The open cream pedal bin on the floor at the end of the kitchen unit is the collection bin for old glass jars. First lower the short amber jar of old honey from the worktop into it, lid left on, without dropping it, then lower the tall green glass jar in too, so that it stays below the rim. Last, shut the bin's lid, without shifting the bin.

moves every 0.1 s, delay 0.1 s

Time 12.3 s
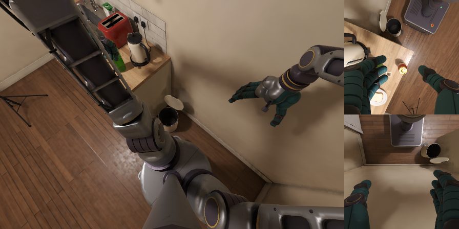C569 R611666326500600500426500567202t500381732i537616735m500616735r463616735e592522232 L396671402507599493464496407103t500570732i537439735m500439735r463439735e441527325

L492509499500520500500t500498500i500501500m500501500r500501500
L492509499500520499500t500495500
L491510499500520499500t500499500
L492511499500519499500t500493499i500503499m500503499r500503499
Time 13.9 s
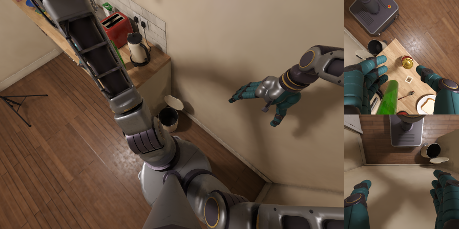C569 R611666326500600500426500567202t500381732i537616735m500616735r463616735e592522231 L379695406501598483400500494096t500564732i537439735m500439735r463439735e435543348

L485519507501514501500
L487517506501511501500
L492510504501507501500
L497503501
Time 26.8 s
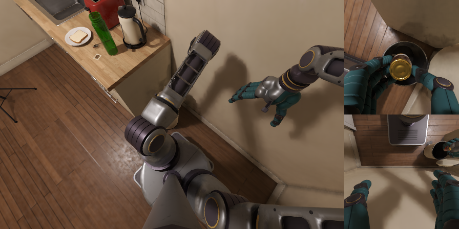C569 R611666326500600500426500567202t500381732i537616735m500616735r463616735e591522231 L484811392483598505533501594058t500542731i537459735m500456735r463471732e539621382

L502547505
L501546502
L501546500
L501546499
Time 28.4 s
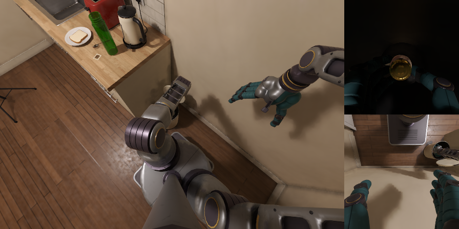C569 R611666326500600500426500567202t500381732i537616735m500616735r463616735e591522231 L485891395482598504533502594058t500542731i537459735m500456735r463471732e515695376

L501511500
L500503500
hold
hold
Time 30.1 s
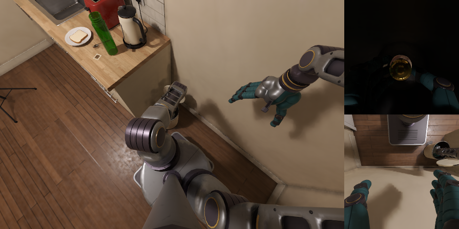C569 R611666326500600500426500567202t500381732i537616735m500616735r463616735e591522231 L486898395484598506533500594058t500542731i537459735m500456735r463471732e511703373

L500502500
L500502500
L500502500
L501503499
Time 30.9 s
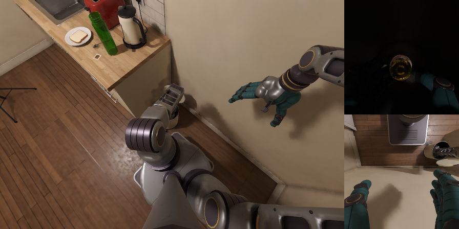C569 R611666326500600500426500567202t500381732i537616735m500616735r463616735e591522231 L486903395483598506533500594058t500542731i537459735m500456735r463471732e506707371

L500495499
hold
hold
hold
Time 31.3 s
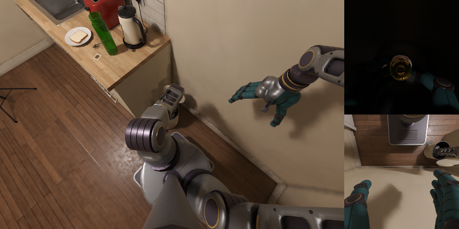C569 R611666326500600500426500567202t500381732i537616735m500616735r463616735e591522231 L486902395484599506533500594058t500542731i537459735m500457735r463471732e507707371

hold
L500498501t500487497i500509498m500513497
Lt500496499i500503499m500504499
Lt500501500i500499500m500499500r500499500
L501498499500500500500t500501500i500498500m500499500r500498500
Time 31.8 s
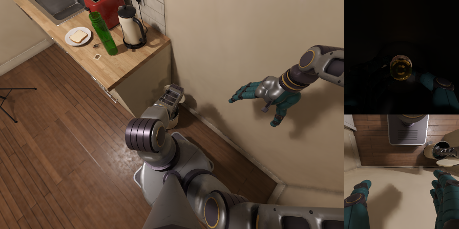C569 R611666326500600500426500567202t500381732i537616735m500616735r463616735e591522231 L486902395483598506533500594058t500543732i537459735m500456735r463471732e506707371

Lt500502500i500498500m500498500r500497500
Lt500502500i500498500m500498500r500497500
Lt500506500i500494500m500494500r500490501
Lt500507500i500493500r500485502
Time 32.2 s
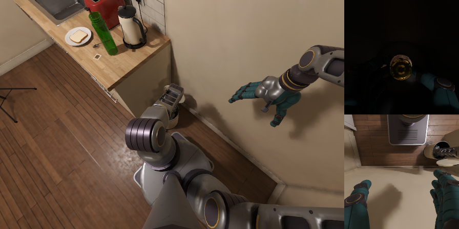C569 R611666326500600500426500567202t500381732i537616735m500616735r463616735e591522231 L486902395483598506533500594063t500545732i537457735m500454735r463469732e506707371

L500498500t500504500i500496500m500498500r500486502
Lt500502500m500501500
Lr500496501
hold
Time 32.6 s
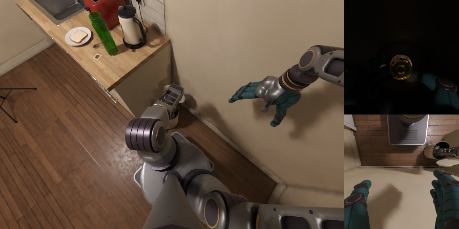C569 R611666326500600500426500567202t500381732i537616735m500616735r463616735e591522231 L486902395483598506533500594072t500551732i537451735m500450735r463454734e506707371

L500496499r500498500
L500490499r500499500
L500482500
L500474501
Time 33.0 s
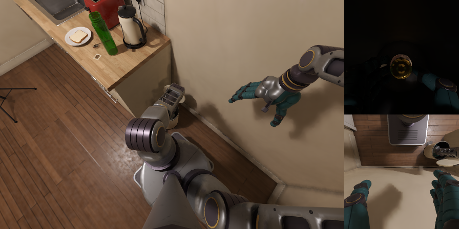C569 R611666326500600500426500567202t500381732i537616735m500616735r463616735e591522231 L486901395484599506533500594071t500551732i537451735m500451735r463452734e508706372

L501468500
L500464500
L500461498
L500455498
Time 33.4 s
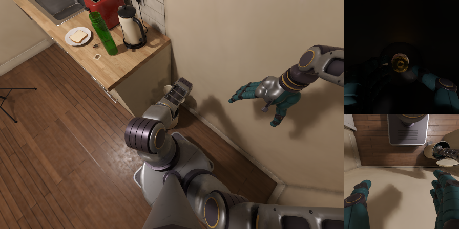C569 R611666326500600500426500567202t500381732i537616735m500616735r463616735e591522231 L486888396484599507533499594071t500551732i537451735m500451735r463452734e519695375

L501449498
L500444498
L500443497e513448516
L500442497e509446516
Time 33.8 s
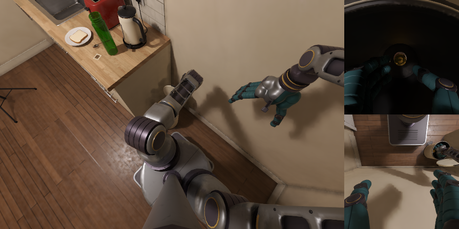C569 R611666326500600499426501567202t500381732i537616735m500616735r463616735e591522231 L486868396484599507533498594071t500551732i537451735m500451735r463452734e532679377

L500442497e506445515
L500441498e504446513
L499441498
L499442498
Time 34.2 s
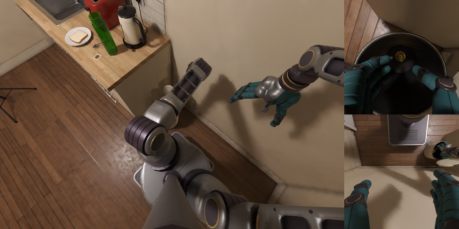C569 R611666326500600499426500567202t500381732i537616735m500616735r463616735e591522231 L486844396484598508533498594071t500551732i537451735m500451735r463452734e540658380

L500444497
L501448498
L500456498
L500474499
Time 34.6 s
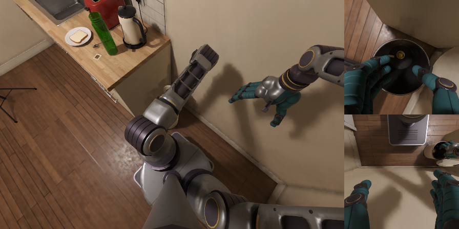C569 R611666326500600500426500567202t500381732i537616735m500616735r463616735e591522232 L486823396484598507533498594071t500551732i537451735m500451735r463452734e543637381

L499490499
hold
hold
hold
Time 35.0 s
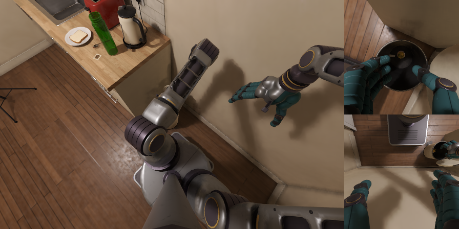C569 R611666326500600500426500567202t500381732i537616735m500616735r463616735e591522231 L486819396483598506533500594071t500551732i537451735m500451735r463452734e541629382

hold
hold
L500498498
hold
hold
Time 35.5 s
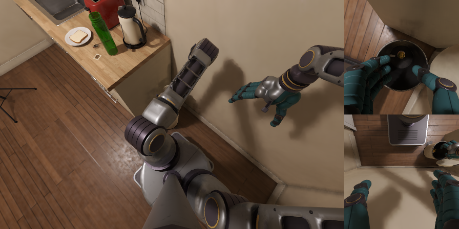C569 R611666326500600500426500567202t500381732i537616735m500616735r463616735e591522231 L486819395483598506533500594071t500551732i537451735m500451735r463452734e541629382

hold
L499487497500495500500t500504500i500497500m500497500r500496500
L498474495500490500500t500509500i500492500m500492500r500491500
L497460494500485501500t500509500i500491500m500491500r500491500
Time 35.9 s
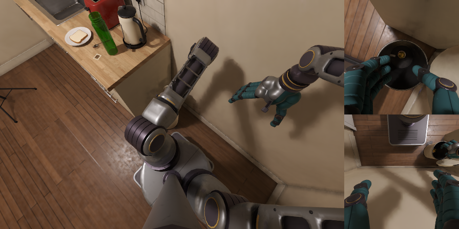C569 R611666326500600500426500567202t500381732i537616735m500616735r463616735e591522231 L485816395483598505529500596074t500552732i537450735m500450735r463450734e540628382

L496455493500482501500t500507500
L495451493499480501500i500497500r500497500
L493449493499480501500
L491448494498480501500
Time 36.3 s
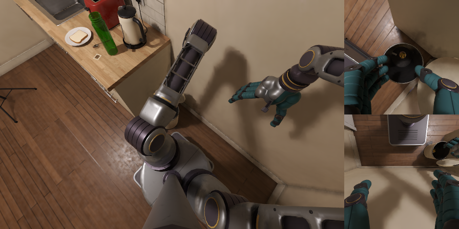C569 R611666326500600500426500567202t500381732i537616735m500616735r463616735e591522231 L484798392481598502504499600089t500560732i537442735m500442735r463443734e532609384

L490449495498479500500
L487449498498479500500
L486449498497479500500
L484449500497479500500e429451495
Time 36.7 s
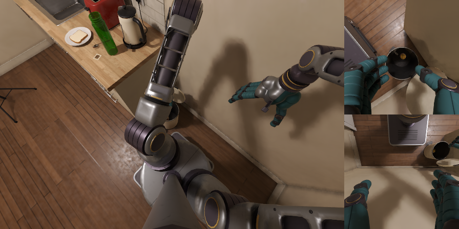C569 R611666326500600500426500567202t500381732i537616735m500616735r463616735e591522231 L480778391481598496476499597090t500560732i537442735m500442735r463443734e514585384

L482449501497479500500e435455489
L482449502497479500500e439459485
L482449502497479500500
L482449502497479500500
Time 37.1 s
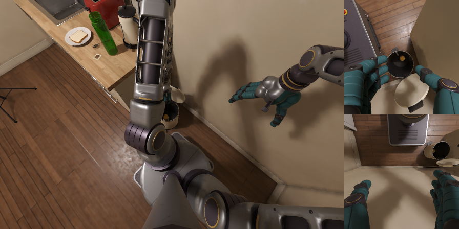C569 R611666326500600499426500567202t500381732i537616735m500616735r463616735e591522231 L474759391483598489450501586090t500560732i537442735m500442735r463443734e490566379

L481449501497479500500
L481449502498479500500
L482449502498480500500
L481449501497479500500
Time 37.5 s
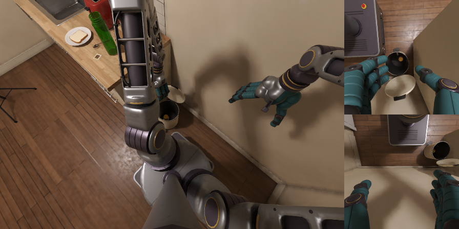C569 R611666326500600500426500567202t500381732i537616735m500616735r463616735e591522231 L467739392487598483427502568090t500560732i537442735m500442735r463443734e473551368

L481449501497479500500
L481450502497479500500
L482449502497480500500
L482449501497480501500
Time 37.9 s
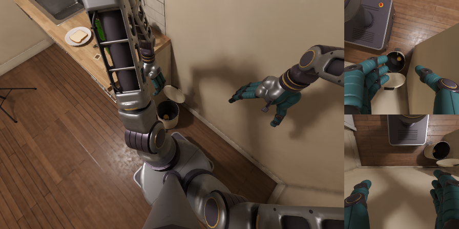C569 R611666326500600500426500567202t500381732i537616735m500616735r463616735e591522232 L460719393494597479411504545090t500560732i537442735m500442735r463443734e461540355

L481449501497479501500
L482450501497479501500
L481450502497479500500
L482449501497480500500
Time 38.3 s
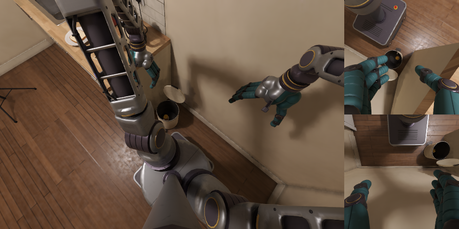C569 R611666326500600500426500567202t500381732i537616735m500616735r463616735e591522232 L453699394500597476402505517090t500560732i537442735m500442735r463443734e454532341

L481449501497480500500
L482449501497480501500
L482449501497479501500
L482449501497479501500
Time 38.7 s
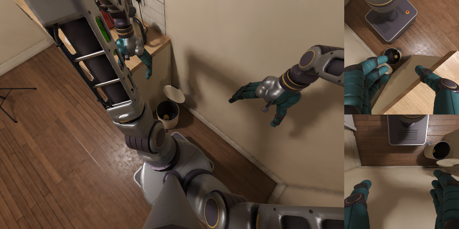C569 R611666326500600500426500567202t500381732i537616735m500616735r463616735e592522232 L446679395507597475401505489090t500560732i537442735m500442735r463443734e448527329

L481449501497479500500
L481449500497480500500
L481449500497480500500
L482449500497480500500
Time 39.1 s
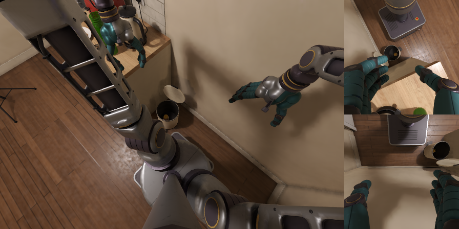C569 R611666326500600500426500567202t500381732i537616735m500616735r463616735e592522232 L439660395514596476408504461090t500560732i537442735m500442735r463443734e444524319

L482449501497479500500
L482450501498480500500
L482450500498480500500
L481452501497480500500
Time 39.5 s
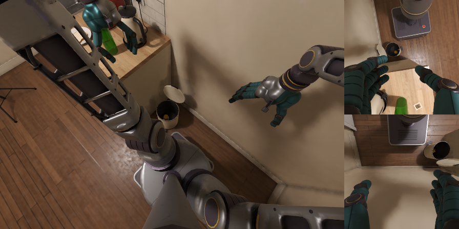C569 R611666326500600500426500567202t500381732i537616735m500616735r463616735e592522232 L432640396520596480423503436090t500560732i537442735m500442735r463443734e442522311

L481454504497480499500
L480459509498480499500
L479463512498479499500
L478468515498479499500
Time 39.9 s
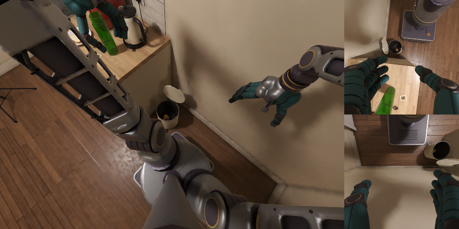C569 R611666326500600500426500567202t500381732i537616735m500616735r463616735e592522232 L424623399526595485444502417090t500560732i537442735m500442735r463443734e441522308

L477473519498480499500
L475479523498480500500
L474483527499480500500
L473489532500479500500
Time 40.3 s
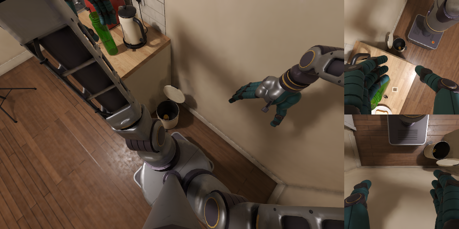C569 R611666326500600500426500567202t500381732i537616735m500616735r463616735e592522232 L415613408530595491470500405090t500560732i537442735m500442735r463443734e442524316

L472494536500479499500
L470500541500479499500
L469504545500480500500
L469508547501480500500
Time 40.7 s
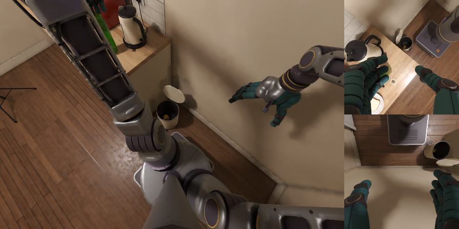C569 R611666326500600500426500567202t500381732i537616735m500616735r463616735e592522231 L403611423533594499499499400090t500560732i537442735m500442735r463443734e442530332

L470509547502480500500
L471508543502480500500
L474506538502482500500
L479505531502486500500
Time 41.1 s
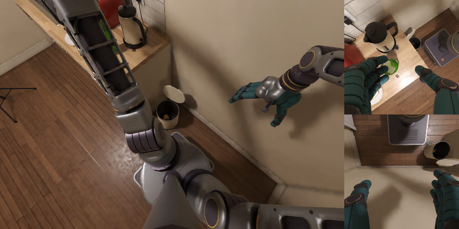C569 R612666325500600500426500567202t500381732i537616735m500616735r463616735e592522231 L392615441533594506525498403090t500560732i537442735m500442735r463443734e438544351

L484504524503490501500
L491502513503494501500
L497499504
L500497499
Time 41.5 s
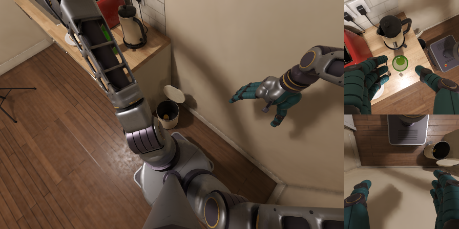C569 R612666325500600500426500567202t500381732i537616735m500616735r463616735e592522231 L386617450532594511537498407090t500560732i537442735m500442735r463443734e433553358

hold
hold
L500510500t500495500i500505500m500505500r500505500
L500522500i500503500m500503500r500503500e506501505
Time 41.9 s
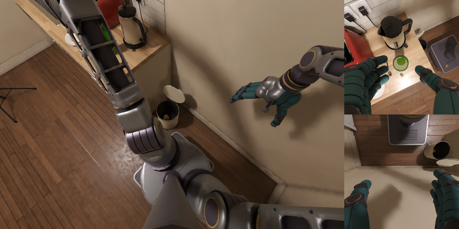C569 R612666326500600500426500567202t500381732i537616735m500616735r463616735e592522231 L386617450532594512537500407090t500560732i537442735m500442735r463443734e433552358

L500530500t500498500i500502500r500502500e507501505
L500528499t500497500i500502500m500502500r500502500e506501504
L500523499t500491498i500506499m500506499r500505499
L500518498t500498500i500501500m500502500r500501500
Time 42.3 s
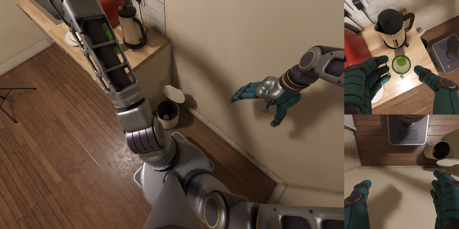C569 R612666325500600500426500567202t500381732i537616735m500616735r463616735e592522231 L386629451532594512537500407082t500556732i537446735m500446735r463446734e435552359

L500509498t500501500i500501500r500501500
L500502498i500499500r500499501
Lm500499500
hold
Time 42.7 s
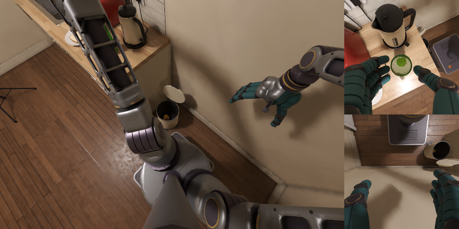C569 R612666325500600500426500567202t500381732i537616735m500616735r463616735e592522231 L386633451532594512537500407079t500555731i537448734m500448735r463447735e436552359

hold
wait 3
L500497497
hold
hold
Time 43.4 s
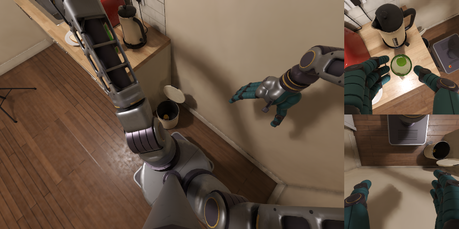C569 R612666325500600500426500567202t500381732i537616735m500616735r463616735e592522231 L386633450531594512537500407080t500555731i537448734m500447735r463447735e436551359

hold
Lt500498501i500502501m500503500r500503500
Lt500492501i500508501m500509500r500509500
Lt500488500i500512500m500512500r500512500
Lt500488500i500513500m500513500r500513500
Lt500487500i500513500m500513500r500513500
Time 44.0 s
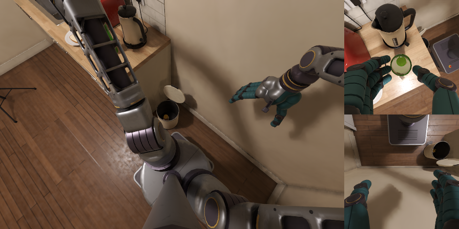C569 R612666325500600500426500567202t500381732i537616735m500616735r463616735e592522231 L386633450531594512537500407067t500549732i537454735m500454735r463454735e436551359

Lt500499500i500501500m500501500r500500499
Lt500496498i500500499m500501499r500500499
Lt500488495i500504497m500505497r500502498
Lt500480493i500510496m500511496r500509497
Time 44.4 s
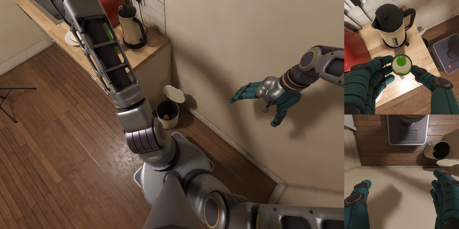C569 R612666325500600500426500567202t500381732i537616735m500616735r463616735e592522231 L386633450531594512537500407055t500543732i537461735m500459735r463461734e436551359

Li500510497r500508498
Lt500482495i500512498m500514497r500507499
Li500513497m500515497
Lt500482495r500503500
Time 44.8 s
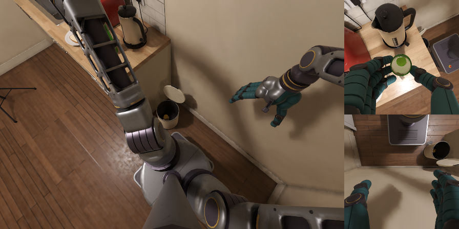C569 R612666325500600500426500567202t500381732i537616735m500616735r463616735e592522231 L386633450531594512537500407051t500539730i537461734m500459734r463470732e436551359

Li500514497m500516497r500502500
hold
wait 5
L504483496
L509470492
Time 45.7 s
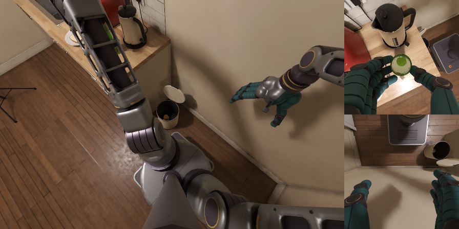C569 R612666325500600500426500567202t500381732i537616735m500616735r463616735e592522231 L386633450531594513537500407051t500539731i537462735m500460735r463473732e436551358

L521462483501502500500
L531466473501504500500
L540475465500506499500
L543483461499508499500
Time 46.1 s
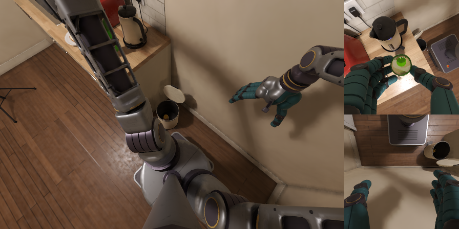C569 R612666325500600500426500567202t500381732i537616735m500616735r463616735e592522231 L395621444531594513534501406051t500539731i537462735m500460735r463473732e441542350

L545489460499509499500
L546490460499509499500
L547491460498509498500
L547495459498509498500
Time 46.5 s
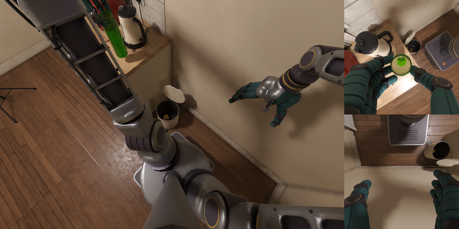C569 R611666326500600499426500567202t500381732i537616735m500616735r463616735e592522231 L414618429532594510523502403050t500539731i537462735m500460735r463473732e443528327

L547503461498509498500
L546510463499509498500
L545520467499509498500
L542528471499509498500
